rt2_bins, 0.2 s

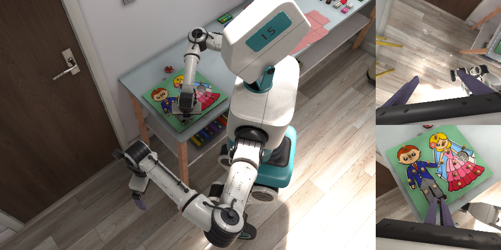R 356 -67 49, 10 -33 -94, -96 -30 0, 10. L 349 404 267, 0 0 -100, 0 -100 0, 128. Base. Camera 83 754 1304, 17 -52 -84, -96 -28 -2

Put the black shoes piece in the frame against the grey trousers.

0 128 128 127 128 128 128 255 128 128 128 128 128 128 0 128 128 128
